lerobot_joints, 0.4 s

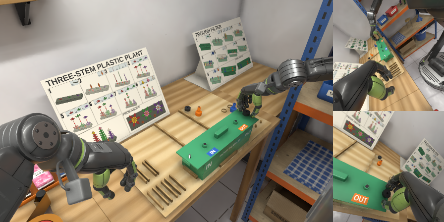R joints 105 87 -120 128 47 -59 65, 406 -370 115, -1 -1 -100, 98 -19 0, 34, tips 15 22 125, 21 72 125, 4 72 126, -13 71 121, -28 74 109. L joints 87 64 -83 113 116 -67 -45, 388 183 201, -1 0 -100, -1 100 0, 20, tips 15 -30 124, 24 -64 126, 6 -65 126, -10 -40 66, -21 -39 60. Torso joints 459. Base. Camera 110 300 614, 59 -54 -60, -67 -74 0
{"right_j1.pos": 105.4, "right_j2.pos": 87.4, "right_j3.pos": -120.3, "right_j4.pos": 127.9, "right_j5.pos": 47.2, "right_j6.pos": -58.6, "right_j7.pos": 65.1, "right_grip.pos": 36, "right_thumb_x.pos": 14.8, "right_thumb_y.pos": 22.2, "right_thumb_z.pos": 124.5, "right_index_x.pos": 21.2, "right_index_y.pos": 71.5, "right_index_z.pos": 125.5, "right_middle_x.pos": 3.8, "right_middle_y.pos": 71.6, "right_middle_z.pos": 125.7, "right_ring_x.pos": -12.5, "right_ring_y.pos": 71.2, "right_ring_z.pos": 121.4, "right_little_x.pos": -27.7, "right_little_y.pos": 73.7, "right_little_z.pos": 109.4, "left_j1.pos": 87.0, "left_j2.pos": 64.2, "left_j3.pos": -82.6, "left_j4.pos": 113.3, "left_j5.pos": 116.1, "left_j6.pos": -67.1, "left_j7.pos": -44.6, "left_grip.pos": 20, "left_thumb_x.pos": 14.6, "left_thumb_y.pos": -29.6, "left_thumb_z.pos": 124.3, "left_index_x.pos": 23.6, "left_index_y.pos": -63.9, "left_index_z.pos": 125.5, "left_middle_x.pos": 6.2, "left_middle_y.pos": -64.6, "left_middle_z.pos": 125.8, "left_ring_x.pos": -9.7, "left_ring_y.pos": -40.3, "left_ring_z.pos": 66.0, "left_little_x.pos": -21.0, "left_little_y.pos": -38.6, "left_little_z.pos": 59.5, "t1.pos": 459.4, "forward.pos": 0.0, "left.pos": 0.0, "turn_left.pos": 0.0}

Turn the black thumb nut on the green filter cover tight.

{"right_j1.pos": 103.8, "right_j2.pos": 91.5, "right_j3.pos": -116.7, "right_j4.pos": 117.5, "right_j5.pos": 81.0, "right_j6.pos": -42.2, "right_j7.pos": 4.1, "right_grip.pos": 36, "right_thumb_x.pos": 14.9, "right_thumb_y.pos": 22.0, "right_thumb_z.pos": 124.6, "right_index_x.pos": 20.8, "right_index_y.pos": 72.3, "right_index_z.pos": 125.5, "right_middle_x.pos": 3.8, "right_middle_y.pos": 71.3, "right_middle_z.pos": 125.7, "right_ring_x.pos": -12.5, "right_ring_y.pos": 70.8, "right_ring_z.pos": 121.3, "right_little_x.pos": -27.7, "right_little_y.pos": 73.9, "right_little_z.pos": 109.4, "left_j1.pos": 87.0, "left_j2.pos": 64.1, "left_j3.pos": -82.7, "left_j4.pos": 113.2, "left_j5.pos": 116.1, "left_j6.pos": -67.2, "left_j7.pos": -44.6, "left_grip.pos": 20, "left_thumb_x.pos": 14.7, "left_thumb_y.pos": -29.5, "left_thumb_z.pos": 124.3, "left_index_x.pos": 23.6, "left_index_y.pos": -63.1, "left_index_z.pos": 125.6, "left_middle_x.pos": 6.1, "left_middle_y.pos": -64.7, "left_middle_z.pos": 125.7, "left_ring_x.pos": -9.8, "left_ring_y.pos": -40.4, "left_ring_z.pos": 65.9, "left_little_x.pos": -20.7, "left_little_y.pos": -38.6, "left_little_z.pos": 59.5, "t1.pos": 459.4, "forward.pos": 0.0, "left.pos": -0.1, "turn_left.pos": 0.0}
